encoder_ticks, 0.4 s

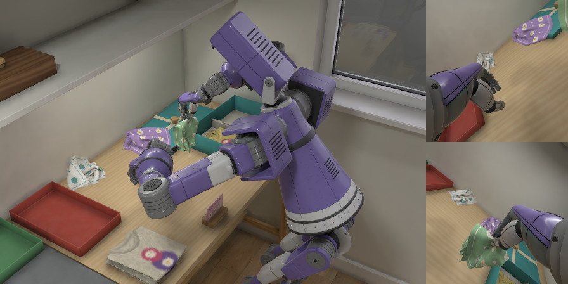R joints 123 48 -99 128 45 -73 82, 511 -97 227, 17 3 -99, 98 12 17, 0, tips 14 35 125, 21 48 125, 6 50 127, -13 47 122. L joints 91 63 -80 121 42 -62 57, 496 196 110, 0 0 -100, -98 17 0, 26, tips 15 -26 124, 21 -68 125, 4 -67 125, -13 -68 122. Torso joints 425. Base. Camera -515 1331 1281, 44 -70 -55, -85 -53 0
3445,2595,927,3499,2555,1220,2977,0,14,35,125,21,48,125,6,50,127,-13,47,122,3081,2760,1136,3426,2528,1343,2702,26,15,-26,124,21,-68,125,4,-67,125,-13,-68,122,425,0,0,2048

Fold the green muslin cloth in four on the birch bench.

3420,2450,921,3418,2541,1191,3033,0,19,72,108,19,29,116,5,37,120,-13,48,121,3081,2760,1136,3426,2529,1344,2702,27,14,-26,124,21,-68,125,4,-68,125,-13,-68,122,425,0,0,2048
